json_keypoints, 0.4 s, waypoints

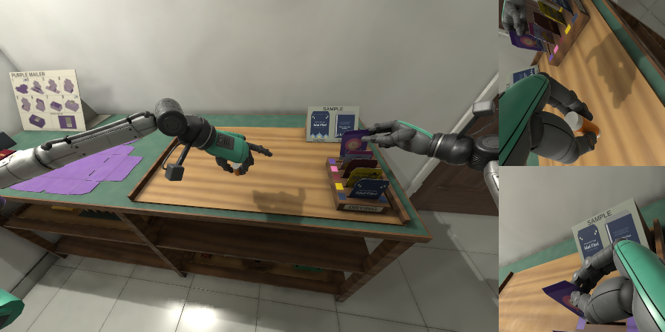R 696 -135 898, -10 95 -29, 99 11 1, 0, tips 15 41 123, 24 51 124, 6 51 125, -10 43 56, -22 42 51. L 514 193 868, 34 14 -93, -25 97 5, 12, tips 16 -32 124, 21 -59 127, 4 -58 126, -26 -137 105, -20 -37 55. Base. Head 18 29. Camera 190 28 1205, 69 27 -67, 30 -95 -7
{"right": {"points": [707.5, -249.9, 931.9, 685.6, -136.6, 897.5, 705.4, -134.4, 897.7], "thumb": [15.2, 41.4, 122.6], "index": [24.0, 51.5, 124.2], "middle": [6.5, 51.5, 125.0], "ring": [-9.8, 43.1, 55.9], "little": [-22.1, 41.6, 50.8]}, "left": {"points": [472.8, 176.1, 979.5, 510.1, 208.3, 869.0, 518.2, 177.6, 867.3], "thumb": [15.8, -31.6, 123.9], "index": [21.1, -59.2, 127.0], "middle": [4.0, -57.6, 125.7], "ring": [-25.9, -136.8, 104.8], "little": [-20.4, -37.3, 54.7]}, "base": [0.0, 0.0, 0.000], "head": [0.315, 0.511]}

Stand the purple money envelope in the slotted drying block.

{"right": {"points": [707.2, -250.1, 924.1, 684.9, -136.9, 889.7, 704.8, -134.7, 889.9], "thumb": [20.3, 73.7, 105.3], "index": [18.9, 33.8, 114.8], "middle": [3.6, 29.3, 110.0], "ring": [-10.0, 42.5, 55.8], "little": [-21.8, 41.6, 50.7]}, "left": {"points": [472.3, 176.0, 978.9, 510.6, 203.2, 868.0, 515.7, 183.9, 866.9], "thumb": [16.5, -42.9, 120.7], "index": [20.6, -50.7, 123.9], "middle": [4.1, -52.9, 123.3], "ring": [-25.9, -136.5, 105.1], "little": [-20.2, -36.7, 55.3]}, "base": [0.0, 0.4, 0.000], "head": [0.305, 0.512]}
